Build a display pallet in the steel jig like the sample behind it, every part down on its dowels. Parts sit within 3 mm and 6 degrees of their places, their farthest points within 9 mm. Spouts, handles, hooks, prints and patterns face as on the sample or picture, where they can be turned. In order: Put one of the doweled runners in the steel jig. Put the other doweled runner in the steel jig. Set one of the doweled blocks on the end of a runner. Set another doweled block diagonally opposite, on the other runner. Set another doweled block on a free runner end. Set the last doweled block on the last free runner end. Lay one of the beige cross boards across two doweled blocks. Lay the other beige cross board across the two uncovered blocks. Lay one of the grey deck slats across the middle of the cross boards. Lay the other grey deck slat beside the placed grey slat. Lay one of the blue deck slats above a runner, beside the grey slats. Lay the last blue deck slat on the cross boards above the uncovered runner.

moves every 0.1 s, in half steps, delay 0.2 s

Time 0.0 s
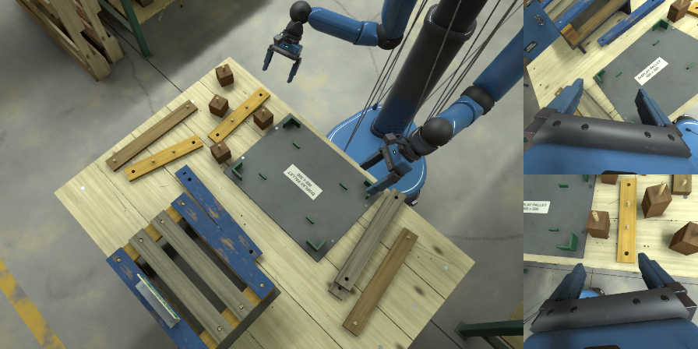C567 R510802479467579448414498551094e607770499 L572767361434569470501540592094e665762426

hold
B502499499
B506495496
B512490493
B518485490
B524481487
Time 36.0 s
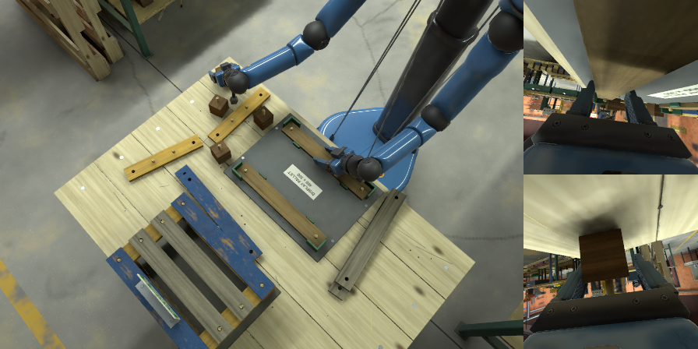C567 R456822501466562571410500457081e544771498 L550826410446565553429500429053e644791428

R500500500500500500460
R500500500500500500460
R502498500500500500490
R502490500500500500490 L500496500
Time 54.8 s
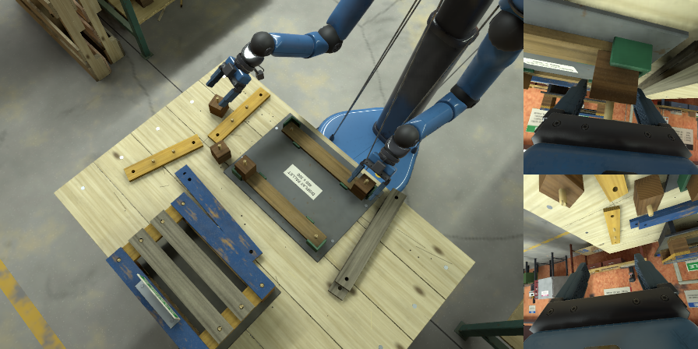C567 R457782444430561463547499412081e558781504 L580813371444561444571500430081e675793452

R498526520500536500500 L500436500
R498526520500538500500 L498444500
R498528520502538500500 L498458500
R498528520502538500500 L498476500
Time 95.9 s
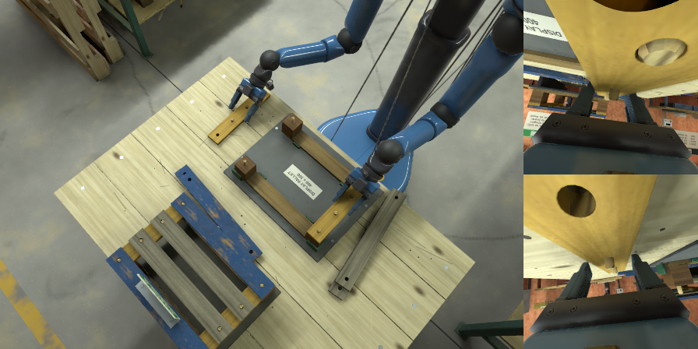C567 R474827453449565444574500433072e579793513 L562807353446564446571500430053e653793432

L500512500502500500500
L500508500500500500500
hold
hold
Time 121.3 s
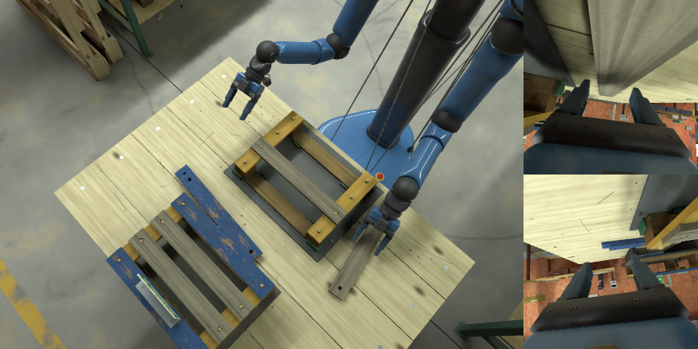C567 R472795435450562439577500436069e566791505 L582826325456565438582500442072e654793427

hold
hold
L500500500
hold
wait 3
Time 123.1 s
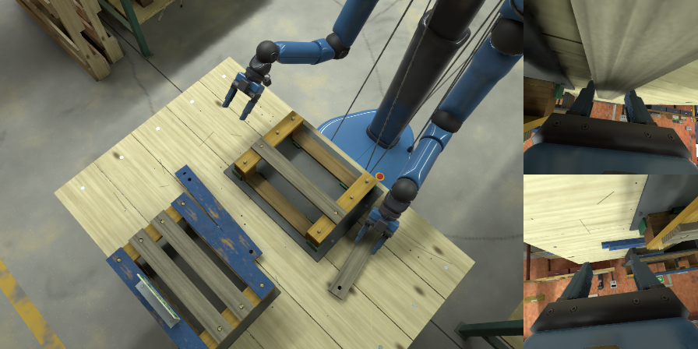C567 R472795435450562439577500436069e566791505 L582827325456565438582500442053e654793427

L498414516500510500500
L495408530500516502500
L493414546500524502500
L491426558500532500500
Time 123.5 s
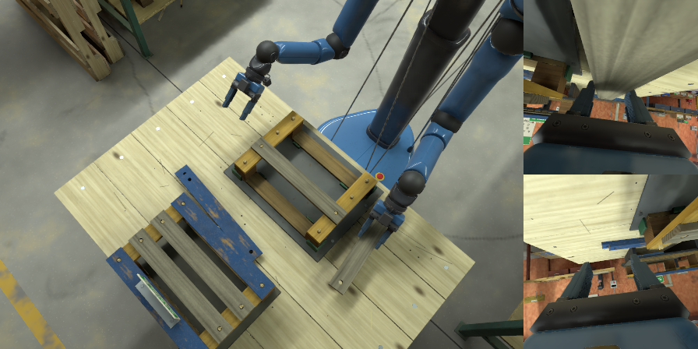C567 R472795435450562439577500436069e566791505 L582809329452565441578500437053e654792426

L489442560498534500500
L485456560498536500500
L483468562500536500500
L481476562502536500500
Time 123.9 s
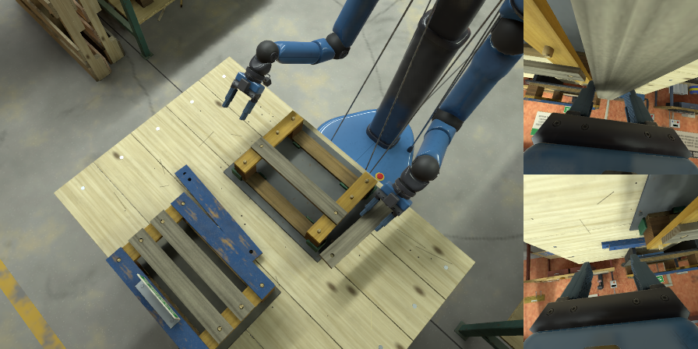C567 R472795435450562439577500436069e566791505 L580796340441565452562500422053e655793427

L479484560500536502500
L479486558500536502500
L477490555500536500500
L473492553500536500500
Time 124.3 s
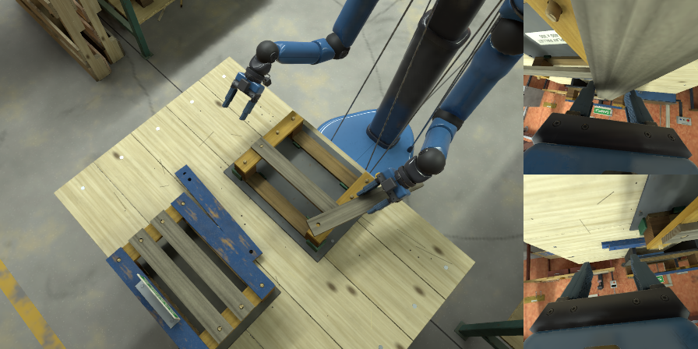C567 R472795435450562439577500436069e566791505 L575791354429565473536500407053e656793428

L471496553500534500500
L471496551500534500500
L469496549500536500500
L469498547500536500500
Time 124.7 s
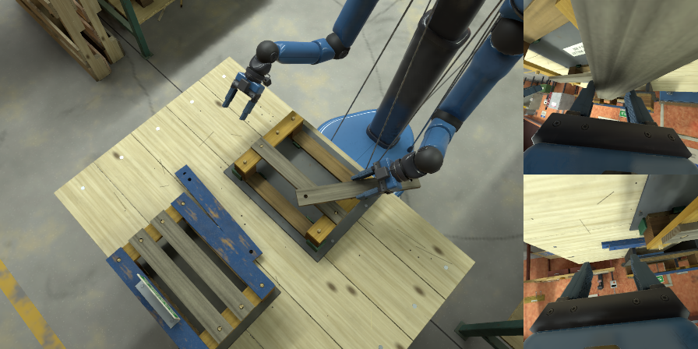C567 R472795435450562439577500436069e566791505 L569790366424565492510500400053e654792426

L467500545502534500500
L463500543502534500500
L463500543500536502500
L461500541500536502500
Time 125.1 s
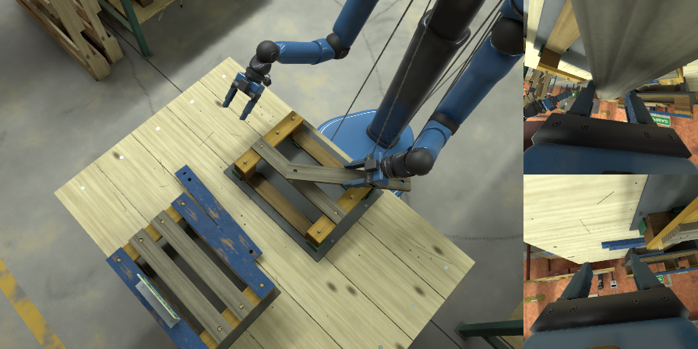C567 R472795435450562439577500436069e566791505 L561790376425565513483501401053e649791422

L459502539500534500500
L457504537500534500500
L457506535500534500500
L455508533500534500500
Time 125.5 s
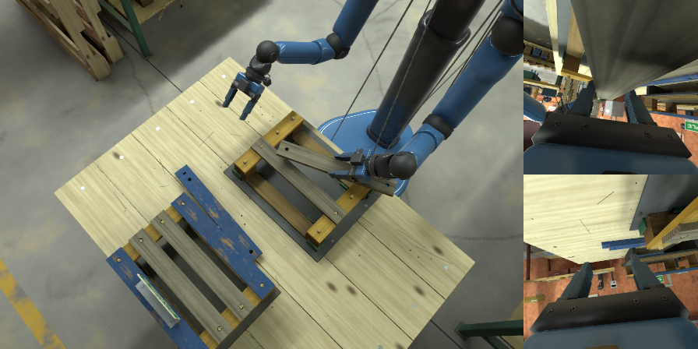C567 R472795435450562439577500436069e566791505 L553791384430565531460500408053e644789418

L453510531500534500500
L455514527500530500500
L466522519498524500500
L478524514500516502500
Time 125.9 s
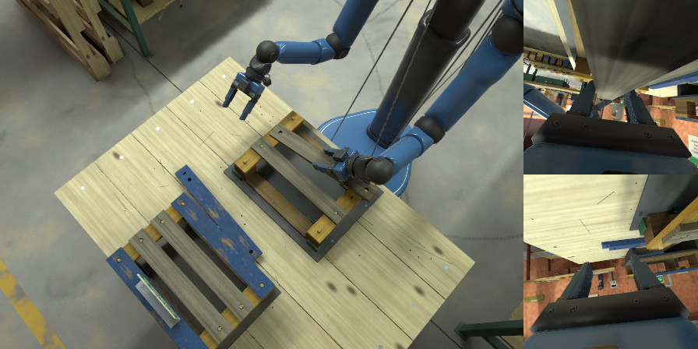C567 R472795435450562439577500436069e566791505 L542794392442565550435501424053e632784412

L488518506500508502500
L498510502
hold
hold
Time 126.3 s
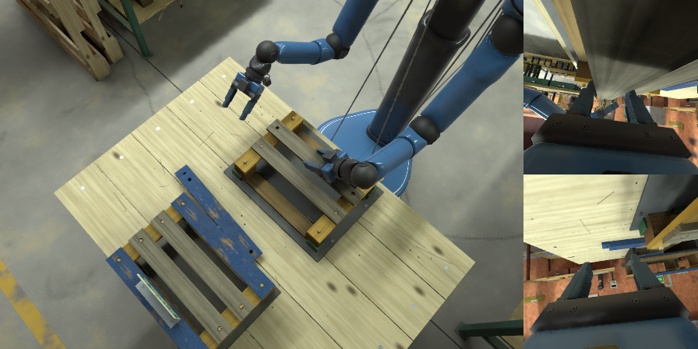C567 R472796435450562439577500436069e566791505 L538798394446565554429500429053e629782411

hold
hold
L502502500
L504506500
L504512500
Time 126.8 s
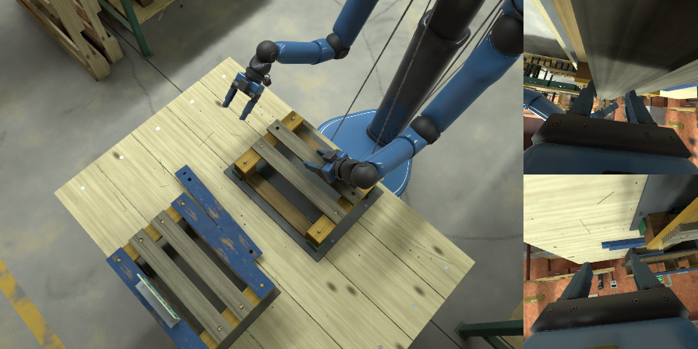C567 R472796435450562439577500436069e566791505 L538799394446565554429500429053e629782411

L502516500
L502520500
L500522500500500498500
L500522500
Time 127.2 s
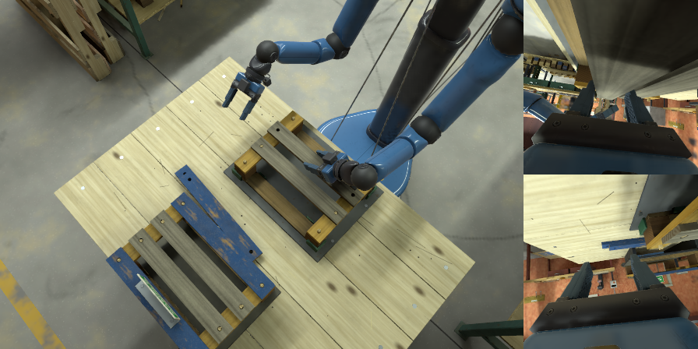C567 R472795435450562439577500436069e566791505 L539802393446565554429500429053e630783412

L500520500498500498500
L502520500
L502522500498500496500
hold
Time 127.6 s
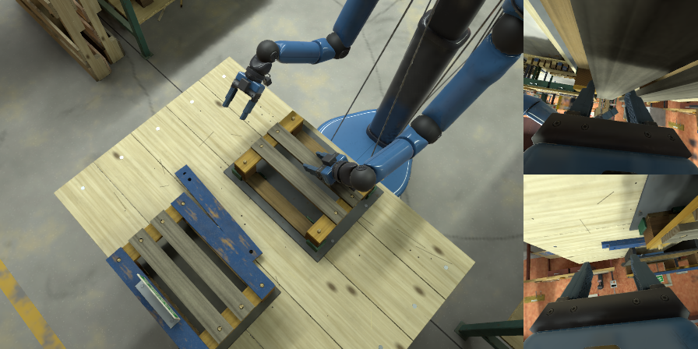C567 R472795435450562439577500436069e566791505 L539804394446565554429500429053e630783412

hold
L502516500
L502508500500500498500
R498500498 L502504500
L500500500
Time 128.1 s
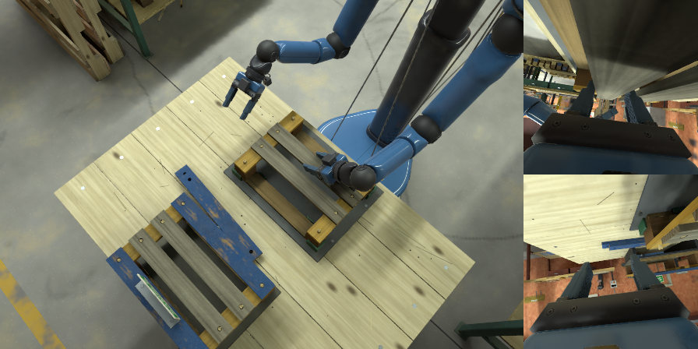C567 R472795435450562439577500436069e566791505 L539804393446565554429500429053e630783412

hold
hold
hold
hold
L502500500500500498516
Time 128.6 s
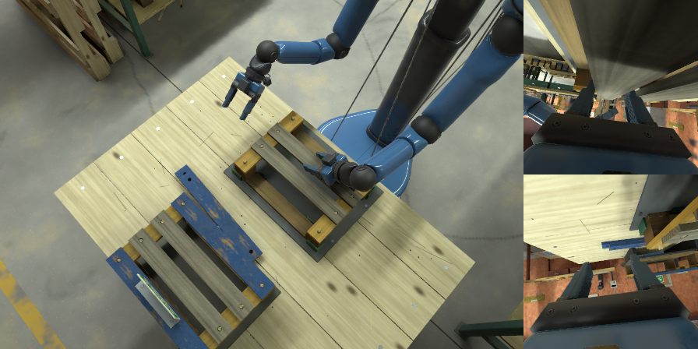C567 R472795435450562439577500436069e566791505 L539804393446565554429500429053e630783412

hold
hold
hold
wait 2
L500498500
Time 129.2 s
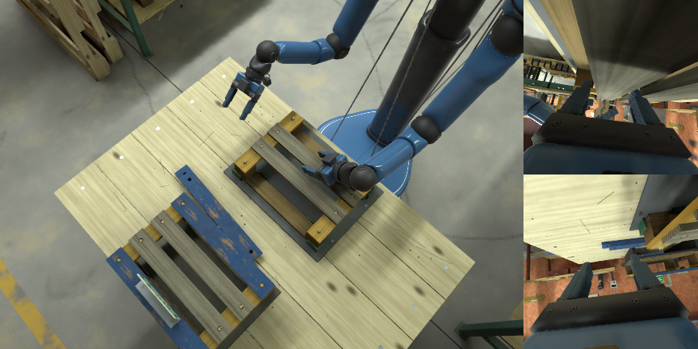C567 R472795435450562439577500436069e566791505 L539805393447565554429500429069e631783412

L500494500
L500484500
L500472500
L500464500
L500460502
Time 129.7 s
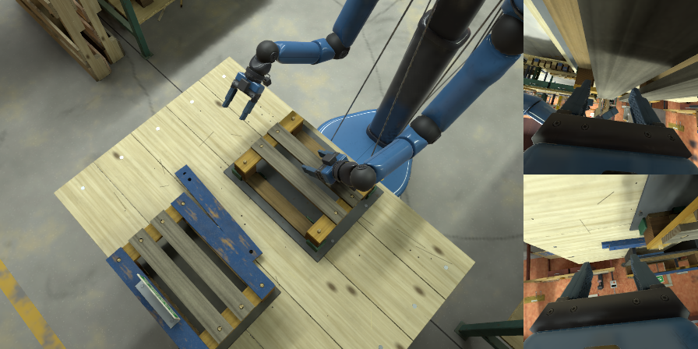C567 R472795435450562439577500436069e566791505 L539803393447566554429500429069e630783412

L500460502
L500468500
L500478500
L500490500500500502500
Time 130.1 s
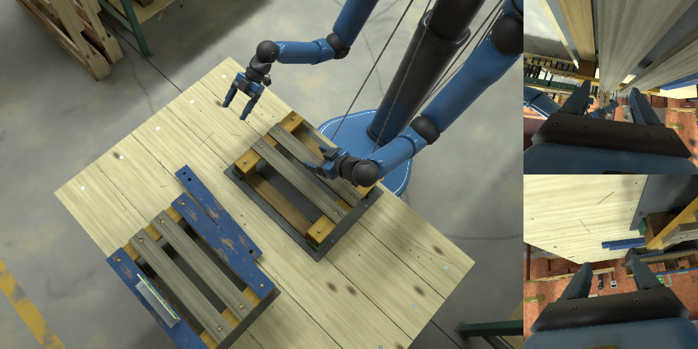C567 R472795435450562439577500436069e566791505 L539794394447566553429500429069e628781410

hold
L500500500
hold
hold
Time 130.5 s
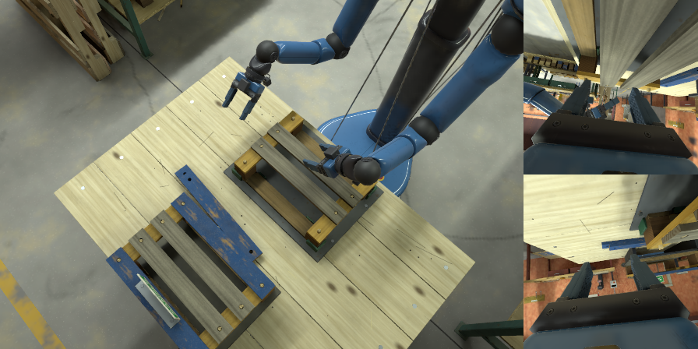C567 R472795435450562439577500436069e566791505 L539792393446565553429499429069e628781410

B501497503
B502489512
B504479524
B507468537
B509459548
R494504504500498500500 B511450558
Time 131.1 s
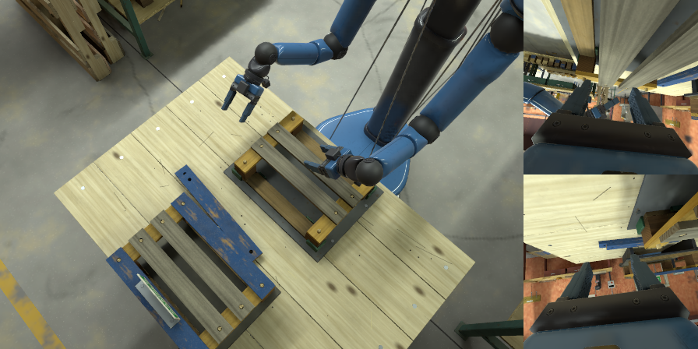C567 R470795430453562437580500440069e559791504 L540792391443565551433499426069e627781414

R496502502 B513445565
R498500500500500500500 B515440571
B516438574
B516438575
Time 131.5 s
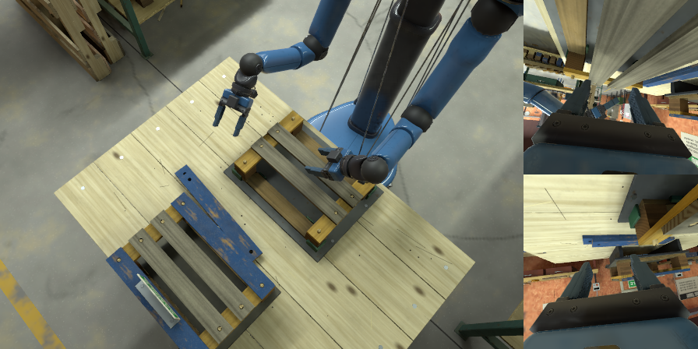C567 R465795415464562430589500454069e543791502 L539792388436565541445499416069e623781422

B516439574
B515442571
B513446565
B511453556
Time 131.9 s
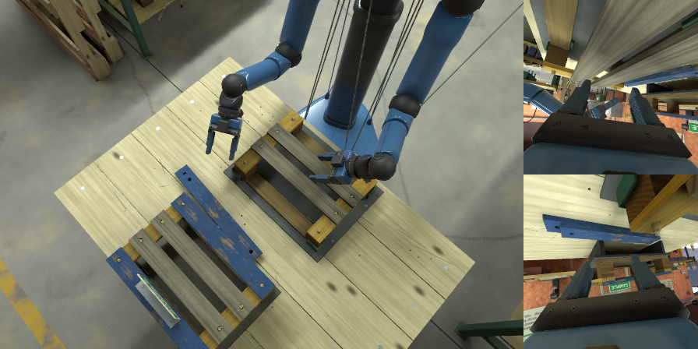C567 R462795387483562423597500478069e513791490 L541792380428565524468499405069e612781436

B509461546
B506471536
B503481523
B501491511
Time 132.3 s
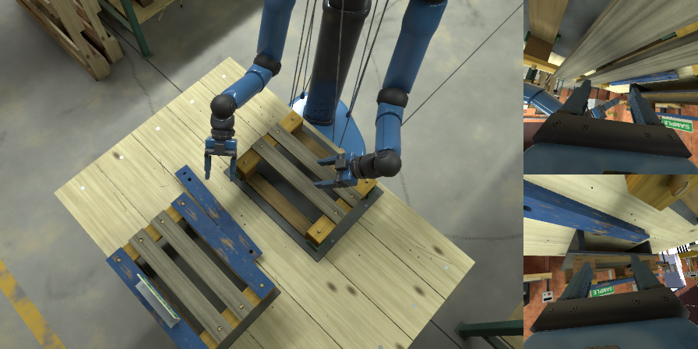C567 R463796370495562421600500494069e499791481 L542792375425565512484499401069e605781442

hold
hold
hold
hold
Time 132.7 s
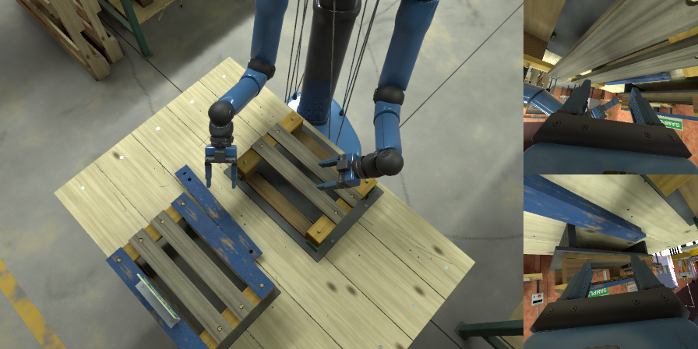C567 R465795367498562421600500497069e497791480 L543792375425565509487499401069e604781442

hold
hold
hold
hold
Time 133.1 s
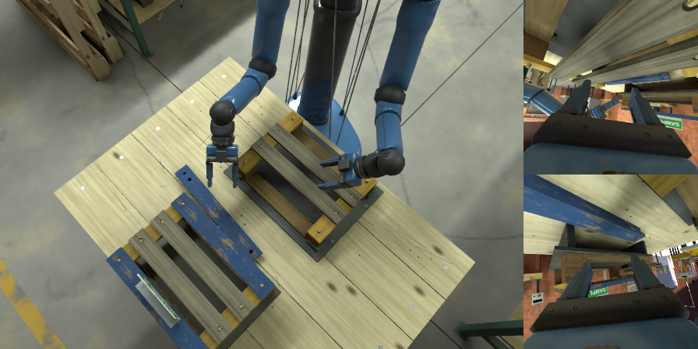C567 R465795367498562421600500497069e497791480 L544792375425565509487499401069e604781442

hold
R498500502500498500500 L504496496500496500500
R492504502500494500500 L508492490500492500500
R484508504498486500500 L518484478500486500500
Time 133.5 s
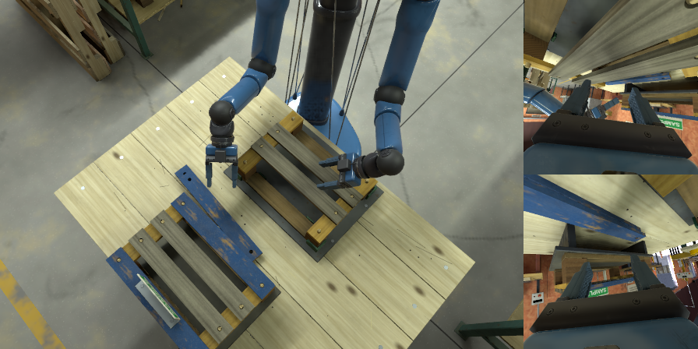C567 R465795367498562421600500497069e497791480 L544792375425565509488499401069e604781443

R478512508498478500500 L529474467500478502500
R472516509498474500500 L537466457500470502500
R470516509498470500500 L543464453500466502500
R468518511498468498500 L545464449500464502500
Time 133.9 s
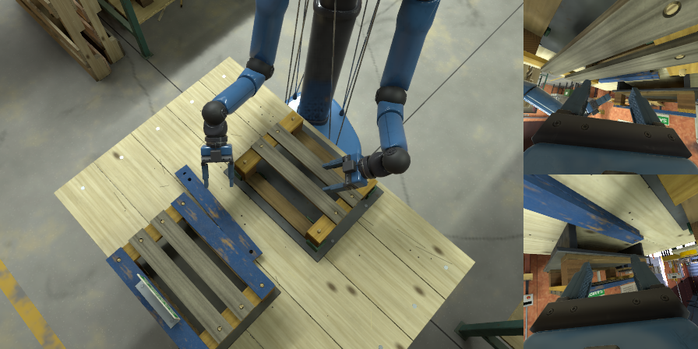C567 R462797368506561421600500507069e495790479 L547788370424565501498499400069e606781442

R466518511496468498500 L545462449500466502500
R466518511496468500500 L545462449500466502500
R466518513498470500500 L545462451500464502500
R466518513498470498500 L547460449498464502500
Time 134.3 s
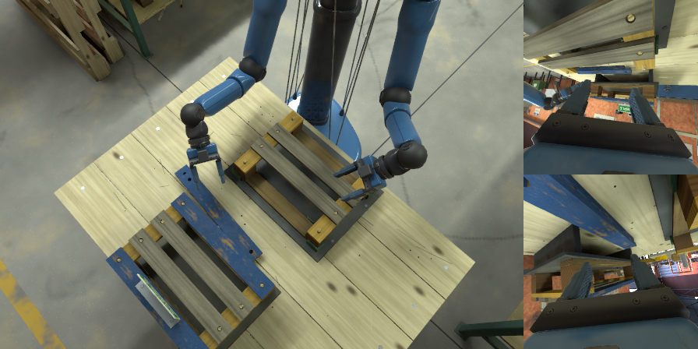C567 R455801370525559423595500530069e487788476 L557780359425564481524500403069e609780440

R468520513498468498500 L547462451498464502500
R468522513498470498500 L547464453498466502500
R470526511498472500500 L543466455498468502500
R478534510498480500500 L535472463500474500500
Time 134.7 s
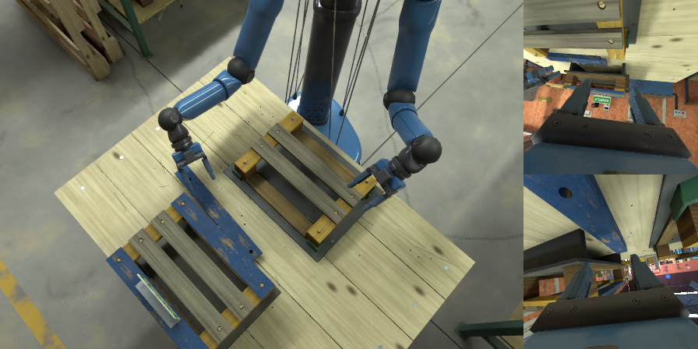C567 R446806373545557431584500555069e474781469 L569771347433562459552500415069e612778437

R488536506500488500500 L527480475500482500500
R496526504 L516488484500488500500
R500512502 L508492492
R500504500
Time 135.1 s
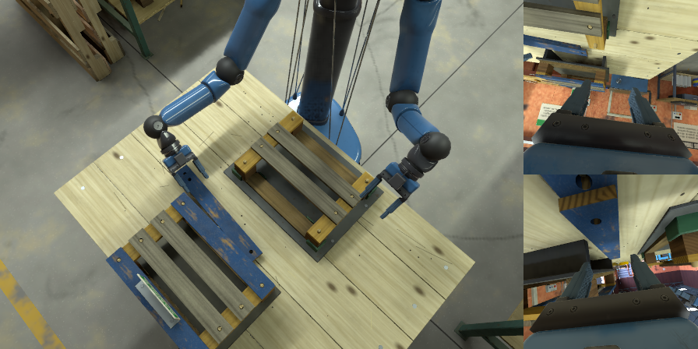C567 R442813375555556437576500565069e469777466 L576766339441562448566500425069e612777434

hold
hold
R502504500
R504510498
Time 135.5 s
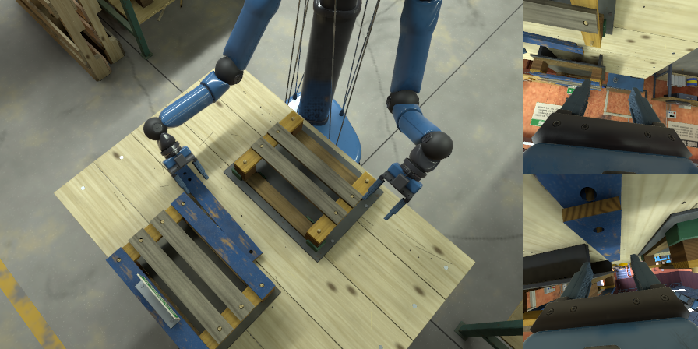C567 R442814375554556437576500565069e469777466 L576765339442562447567500426069e612776434

R504518496
R506526496
R508528494
R510528490
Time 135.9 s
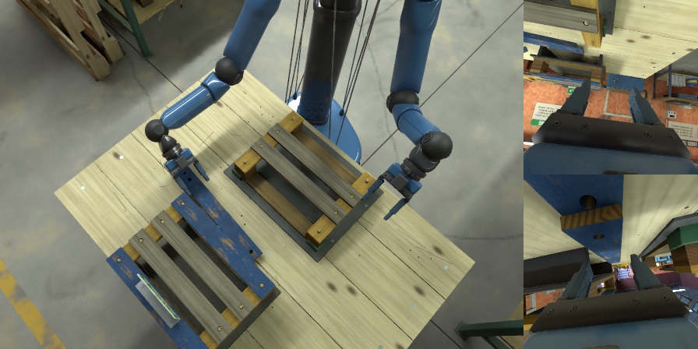C567 R443817374554556437576500565069e469777466 L576765339442562447567500426069e612776434

R516522484
R520516480
R521508476
R521504476
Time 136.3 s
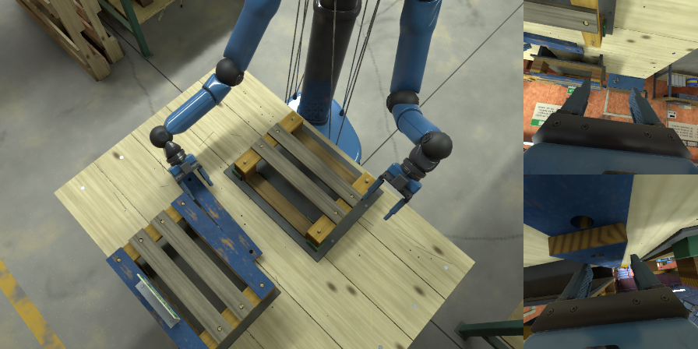C567 R446823371554556437576500565069e469777464 L576765339442562447567500426069e612776434

R518502480
R514502484
R510500490
R506500496
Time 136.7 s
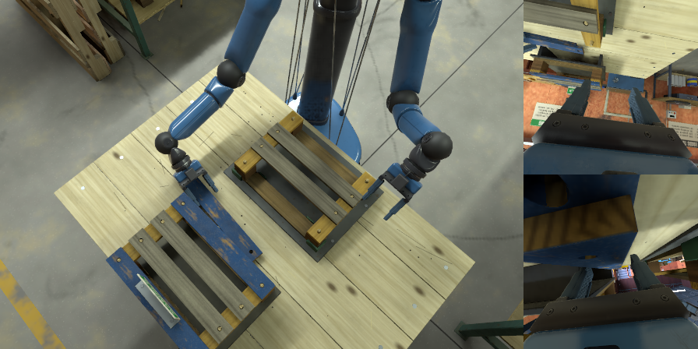C567 R450824366554556437576500565069e471776462 L576765339442562447567500426069e612776434

hold
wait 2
R500500500500500500460
R500500500500500500460
R500498500500500500460
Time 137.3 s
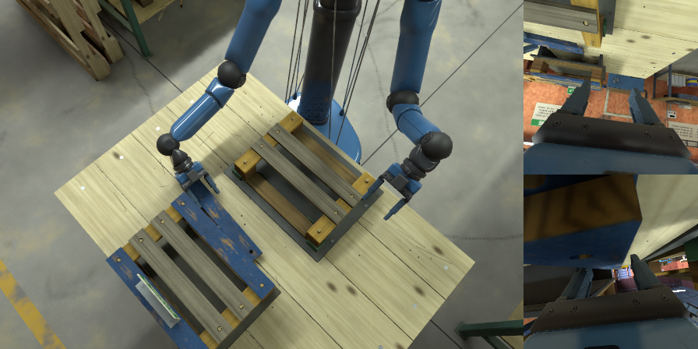C567 R451824365554556437576500565069e471776461 L576765339442562447567500426069e612776434

R500498500500500500460
R500498500500500500490
R500498500500500500490
R502498500500500500490
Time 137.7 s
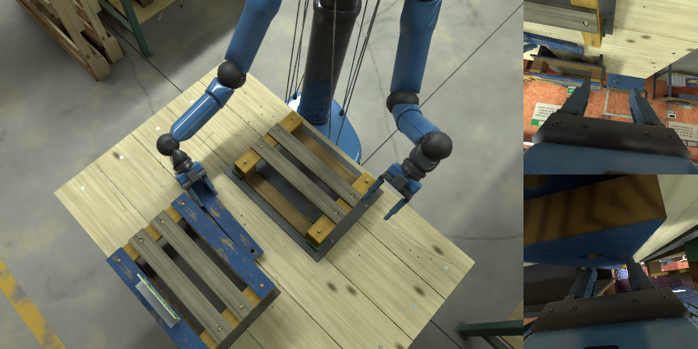C567 R451824365554556437576500565053e471776461 L576765339442562447567500426069e612776434

R504496502
R510488502
R516476500
R518450500
R518418502
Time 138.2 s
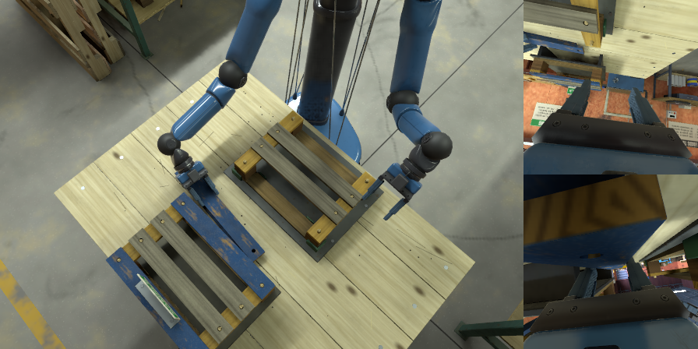C567 R452823365554557438576500565053e472777462 L576765339442562447567500426069e612776434

R530406507498498498500
R550410511498496498500
R572428516
R588446516498496500500
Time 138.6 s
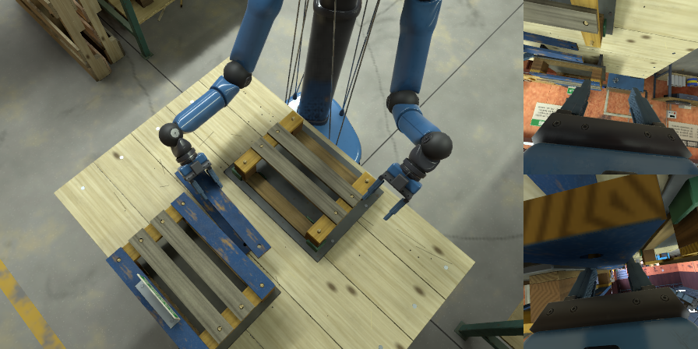C567 R458806366554556438576500566053e476780464 L576765339442562447567500426069e612776434

R600466518498494498500
R604480520500494498500
R602490520500494498500
R598496520498494500500
